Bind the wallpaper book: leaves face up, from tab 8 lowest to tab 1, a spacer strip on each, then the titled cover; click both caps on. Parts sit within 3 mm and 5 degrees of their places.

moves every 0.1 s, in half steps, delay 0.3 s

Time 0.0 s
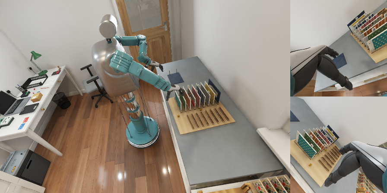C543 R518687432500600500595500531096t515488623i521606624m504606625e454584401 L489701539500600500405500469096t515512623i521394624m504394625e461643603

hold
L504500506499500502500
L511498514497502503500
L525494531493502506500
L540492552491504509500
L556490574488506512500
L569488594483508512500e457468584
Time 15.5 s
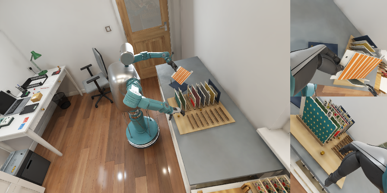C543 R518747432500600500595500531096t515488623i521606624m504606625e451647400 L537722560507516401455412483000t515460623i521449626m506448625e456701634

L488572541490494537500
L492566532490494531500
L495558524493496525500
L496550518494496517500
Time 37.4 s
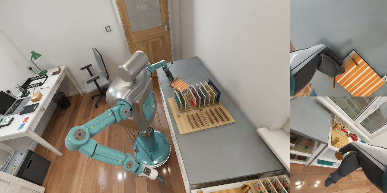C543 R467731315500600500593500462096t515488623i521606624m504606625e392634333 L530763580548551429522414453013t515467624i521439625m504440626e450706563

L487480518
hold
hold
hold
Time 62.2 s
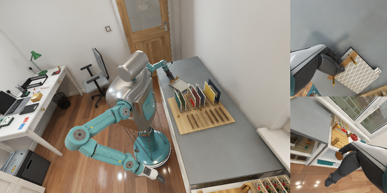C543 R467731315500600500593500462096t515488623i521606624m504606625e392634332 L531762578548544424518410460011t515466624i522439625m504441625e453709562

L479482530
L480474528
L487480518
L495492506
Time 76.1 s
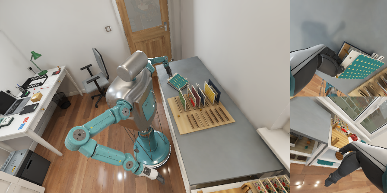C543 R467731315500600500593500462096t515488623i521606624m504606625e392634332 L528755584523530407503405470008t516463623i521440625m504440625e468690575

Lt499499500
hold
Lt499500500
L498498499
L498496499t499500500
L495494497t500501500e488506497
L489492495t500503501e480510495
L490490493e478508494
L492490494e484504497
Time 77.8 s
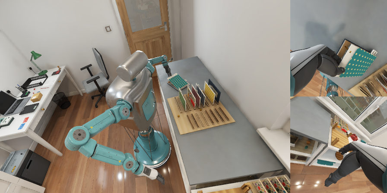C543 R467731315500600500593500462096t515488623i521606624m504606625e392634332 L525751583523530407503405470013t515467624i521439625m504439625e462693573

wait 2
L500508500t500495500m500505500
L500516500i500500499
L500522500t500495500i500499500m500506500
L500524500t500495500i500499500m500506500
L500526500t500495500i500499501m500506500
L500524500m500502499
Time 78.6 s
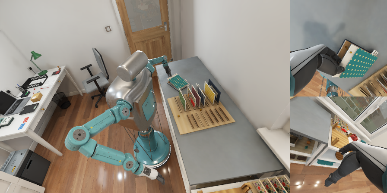C543 R467731315500600500593500462096t515488623i521606624m504606625e392634332 L525754583523530407503405470006t515463625i521439625m504444626e464694573

L500518500t501493497i500505499m500502498
L501510498t502486494i499509497m500505497
L502504496t502482492i499512496m501508496
L503502493t502485493i499509496m501509495
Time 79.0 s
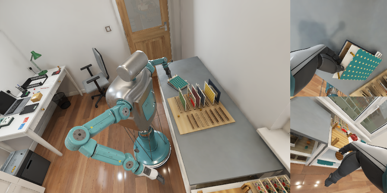C543 R467731315500600500593500462096t515488623i521606624m504606625e392634332 L525759583523529407503404471002t515460625i521439626m504446626e466696572

L509500486t501485494i500509497m501510495
L512500479
L515500476i500508497
L516500474
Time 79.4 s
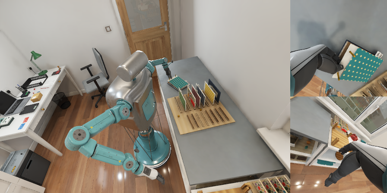C543 R467731315500600500593500462096t515488623i521606624m504606625e392634332 L526760581523530407503405470000t515457623i521444624m505446626e465697572

L515500476
L511500481
hold
L502500496
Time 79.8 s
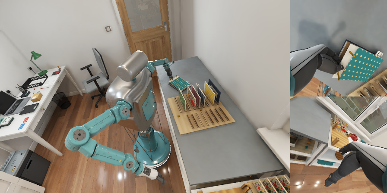C543 R467731315500600500593500462096t515488623i521606624m504606625e392634332 L529760576523530407503405470000t515458624i521444624m504446626e464698571

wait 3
Lt501492497i500504499m500505498
L500502500502500501500t500501500i500501500m500501500
L501504498507500503500i500499500m500499500
L501502498512500508500t500501500i500498500m500498500
Lt500501500i500497500m500497500
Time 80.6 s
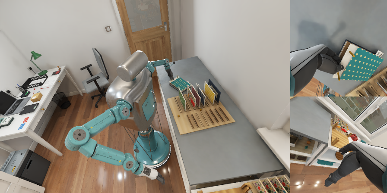C543 R467731315500600500593500462096t515488623i521606624m504606625e392634332 L530760575523530407503405470000t515458624i521444625m504446626e464698571

L500500500t500502500i500497500
L497500507t500503500i500497500m500497499
L491498514
L485496522i500499500
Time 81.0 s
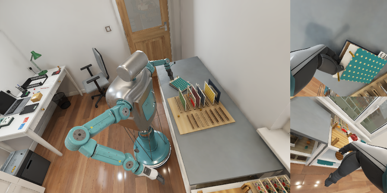C543 R467731315500600500593500462096t515488623i521606624m504606625e392634332 L530760575522536409506407465004t515460624i521441625m504442626e463696572

L480492528i500501500
L479482532
L480474528t500503500m500499500
L488482516
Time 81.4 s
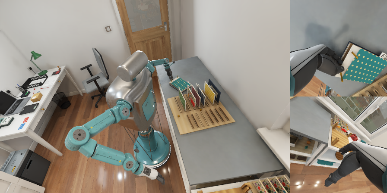C543 R467731315500600500593500462096t515488623i521606624m504606625e392634332 L527759579522535409506407465008t515462624i521439625m504440625e463696572

Lt500504500
L499500502i500500501
Lt500502501
hold
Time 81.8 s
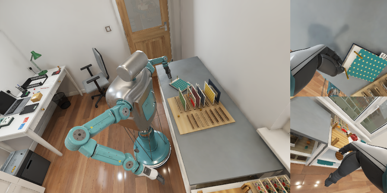C543 R467731315500600500593500462096t515488623i521606624m504606625e392634332 L525756583522536409506407465011t515465624i521440625m504440625e462694573

hold
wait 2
L502490496499502497500t500502500i500497500m500497500
L503478495497504492500
L504460486495508487500e485508495
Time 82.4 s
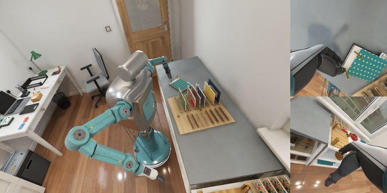C543 R467731315500600500593500462096t515488623i521606624m504606625e392634332 L524756583522536409506407465013t515467625i521440626m504439625e462694573

L506442477491512481500
L516422461488516473500
L523410445485520466500
L533410425484524464500
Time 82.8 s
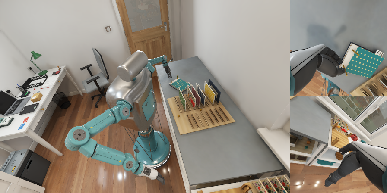C543 R467731315500600500593500462096t515488623i521606624m504606625e392634333 L525750581520532407498406467017t515469625i521437626m504437625e459694572

L544416410484526462500
L550430397487526466500
L556446389490524469500
L559462382493522472500
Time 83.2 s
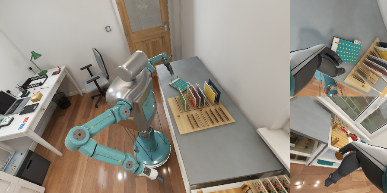C543 R467731315500600500593500462096t515488623i521606624m504606625e392634333 L530731568512519402471407479018t515469625i521437626m504437625e456697570

L562472379495520473500
L563482377497520477500e547516498
L564488375500520480500
L562490375502518481500
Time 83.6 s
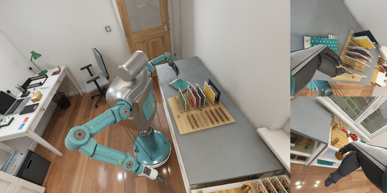C543 R467731315500600500593500462096t515488623i521606624m504606625e392634333 L542720544498512401449415491018t515469625i521437626m504437625e461703568

L563490373505518480500
L559492371508518482500
L557492372513518482500
L549492379516516483500
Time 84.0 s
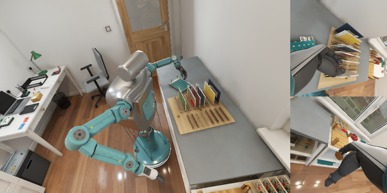C543 R467731315500600500593500462096t515488623i521606624m504606625e392634332 L554717518485514402436423499018t515469625i521437626m504437625e475704568

L541492391518514484500
L530496410517512486500
L522500429517510488500
L517502440518508490500
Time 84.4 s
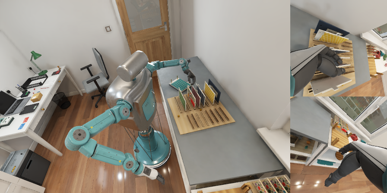C543 R467731315500600500593500462096t515488623i521606624m504606625e392634332 L564716492474525407427432502018t515469625i521437626m504437625e496696569

L515506439520506490500
L509514427528508487500
L503522413536510484500
L494534407544510481500
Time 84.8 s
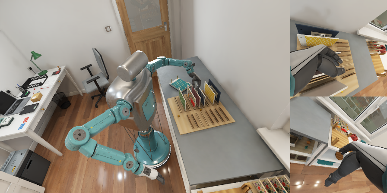C543 R467731315500600500593500462096t515488623i521606624m504606625e392634332 L568716477469539413422438500018t515469625i521437626m504437625e509691564

L486544406550510477500
L478552413552510473500
L473560419553510471500
L469568424551510471500e540526393
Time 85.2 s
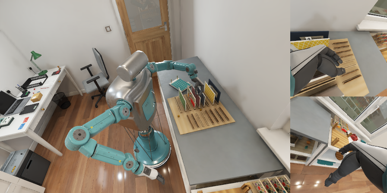C543 R467731315500600500593500462096t515488623i521606624m504606625e392634332 L568723460469565431415449490018t515469625i521437626m504436625e524700547

L469572428551510471500e532522392
L468574435548510472500
L468574441545510474500
L472568452539510478500
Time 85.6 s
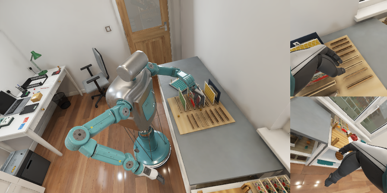C543 R467731315500600500593500462096t515488623i521606624m504606625e392634332 L563737444481591462405473482018t515469625i521437626m504436625e533706524

L479558464530508483500
L487544476518504489500
L492530488510502493500
L497516497503502497500
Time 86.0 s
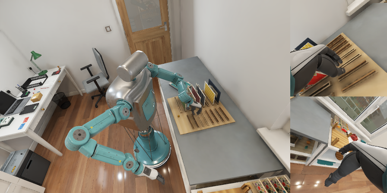C543 R467731315500600500593500462096t515488623i521606624m504606625e392634332 L557752434496600493401495484018t515469625i521437626m504436625e533711504

hold
hold
hold
L498510499t500495500i500503500m500503500
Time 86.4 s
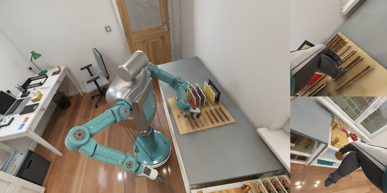C543 R467731315500600500593500462096t515488623i521606624m504606625e392634332 L556757431500600500401500486018t515469625i521437626m504436625e532712501

L498522499t500493500i500506500m500505500
L500526500m500505500
L500524500t500494500i500506500m500505500
L500516500t500494500i500506500m500505500
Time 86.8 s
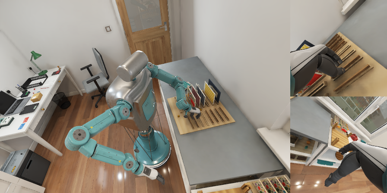C543 R467731315500600500593500462096t515488623i521606624m504606625e392634332 L556760431500600500401500486012t515466625i521439626m504439625e531713501

L500510500t500494500i500506500m500505500
Lt500498500i500502500m500505500
L500504500t501495498i500504498m500501499
Lt501491497i499506498m500501499
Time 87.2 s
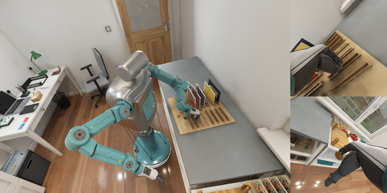C543 R467731315500600500593500462096t515488623i521606624m504606625e392634332 L556763431500600500401500486001t515461625i521445626m504444626e530714501

Lt501489496i499507497m500501498
Lm500502499
hold
hold
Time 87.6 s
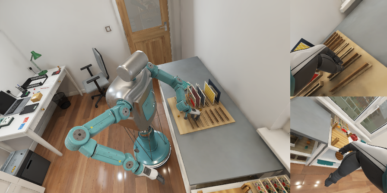C543 R467731315500600500593500462096t515488623i521606624m504606625e392634332 L556763431500600500401500486000t515460625i521445626m504445625e530714501

L500488500e507490499
L500474500e513486501
L505452503497500503500
L510436507490498507500
L521418512481498513500
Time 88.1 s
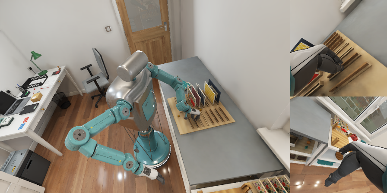C543 R467731315500600500593500462096t515488623i521606624m504606625e392634332 L556762431500600500401500486000t515459625i521445626m504444625e531713501

L528406520472498518500
L535392529463496523500e519462564
L539386540459494527500e514460575
L537392553457492531500e503464580
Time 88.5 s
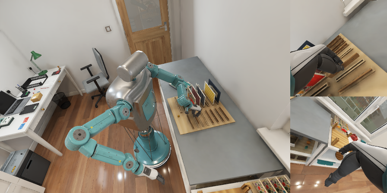C543 R467731315500600500593500462096t515488623i521606624m504606625e392634333 L559747433494599490401492485000t515460625i521445626m504444625e535708508

L533406568456490533500
L524428586458488534500
L517450602460486534500
L508470621464484536500
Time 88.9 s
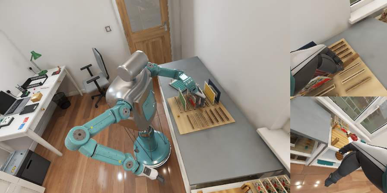C543 R467731315500600500593500462096t515488623i521606624m504606625e392634332 L566724441476589460406468486000t515459625i521445626m504444625e536701525

L500486630466482535500
L492500628470480532500
L487508619474480528500
L485512605480482524500
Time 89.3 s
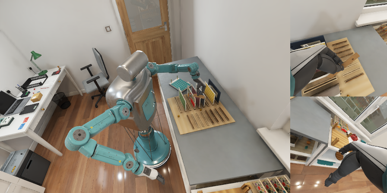C543 R467731315500600500593500462096t515488623i521606624m504606625e392634332 L568714463462566435419443489000t515459625i521445626m504444626e524697549

L482514591484484521500e429490549
L480518592484484519500e427534526
L475522603482482520500e419556513
L466526617483478523500
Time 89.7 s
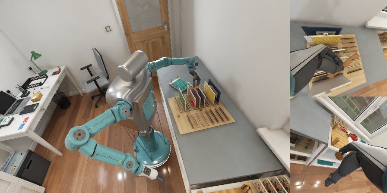C543 R467731315500600500593500462096t515488623i521606624m504606625e392634332 L565714486462545419432427490000t515459625i521445626m504444626e507690566

L457530628483474523500
L450530631485472524500t501491497m500504498e410534505
L447526630487470523500e417520504
L443524628489470524500e425512501
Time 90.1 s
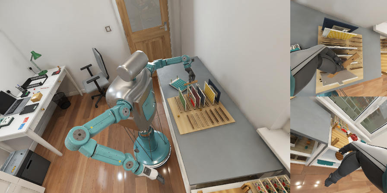C543 R467731315500600500593500462096t515488623i521606624m504606625e392634332 L560718508470529409445417491000t515459625i521445626m504444626e489701568

L440522626490468522500
L436524625492464523500
L435528622494460523500
L438538615495456526500
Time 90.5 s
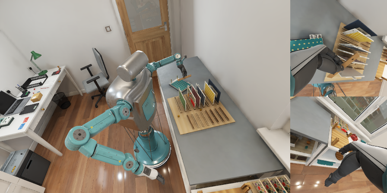C543 R467731315500600500593500462096t515488623i521606624m504606625e392634332 L550722535488517402460409489000t514460625i521445626m504444625e472704569

L443548604495454526500
L452556586495454524500
L462562568496454522500
L473562549498460519500
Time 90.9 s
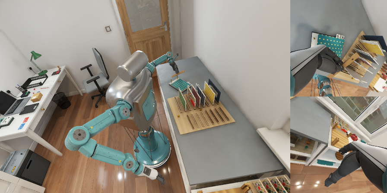C543 R467731315500600500593500462096t515488623i521606624m504606625e392634332 L539727560516512402479403484000t514460625i521445626m504444625e461703568

L480558535497466516500
L486552525499472513500
L492544518498478508500
L495534511499486506500
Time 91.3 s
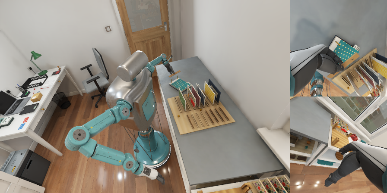C543 R467731315500600500593500462096t515488623i521606624m504606625e392634332 L533739574544514411498401484000t514460625i521445626m504444625e455705565

L498524504
L500514500
hold
L498502499500498500500
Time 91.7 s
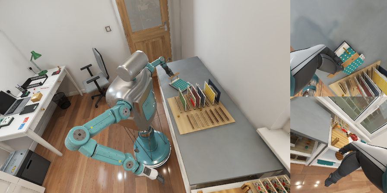C543 R467731315500600500593500462096t515488623i521606624m504606625e392634332 L532747578555516418506401485000t514460625i521445626m504444625e454708563

hold
hold
hold
hold
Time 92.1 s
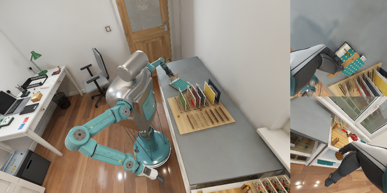C543 R467731315500600500593500462096t515488623i521606624m504606625e392634332 L531749578555516418506401485000t514460625i521445626m504444625e454708563

L500502500498500504500
L500504500497500507500
L500504500497500507500
L502504501496500505500
L502508501
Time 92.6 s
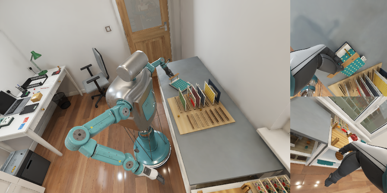C543 R467731315500600500593500462096t515488623i521606624m504606625e392634332 L531749578555516418509401487000t514460625i521445626m504444625e454708563

L500510500
L500512500
L500512500
L500510500
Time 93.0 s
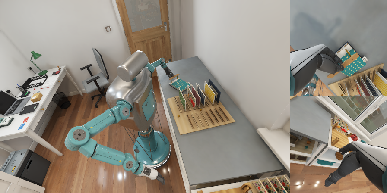C543 R467731315500600500593500462096t515488623i521606624m504606625e392634332 L532751578555516418511401489000t514460625i521445626m504444625e456708564

L500510500
L500508500
hold
L500502500
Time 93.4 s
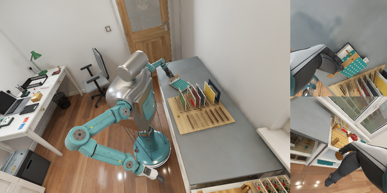C543 R467731315500600500593500462096t515488623i521606624m504606625e392634332 L531753578555516418511401488000t514460625i521445626m504444625e456708563

hold
hold
L500508500502500501500t501493497i500506498
L500516500504500502500t500497499i500502499m500501499
L500520500510500507500t500501500i500499500m500499500
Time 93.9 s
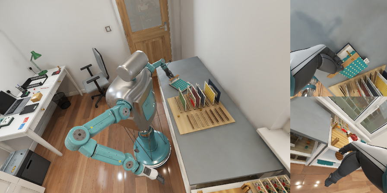C543 R467731315500600500593500462096t515488623i521606624m504606625e392634332 L532754578555516418511401488000t514460625i521445626m504444625e457709563

L500518500518500513500
L501516498522500515500t500501500i500498500m500498500
L500516500522500515500t500502500i500498500m500497500
L496510505514500509500t500505500i500495500m500495500
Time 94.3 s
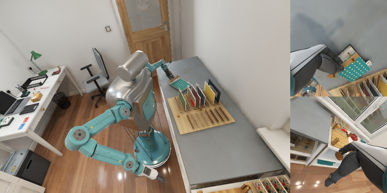C543 R467731315500600500593500462096t515488623i521606624m504606625e392634332 L532758578554524419516403481003t514461625i521444626m504443625e456708563

L491500514t501506500m500495500
L485496522t501504500m500498500
L480492528i500499500
L479482530m500501500
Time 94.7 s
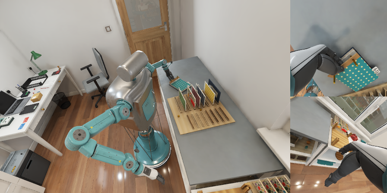C543 R467731315500600500593500462096t515488623i521606624m504606625e392634332 L531760579552536422522407471011t514465625i521440626m504439625e454707564

L480474528
L487480518
hold
hold
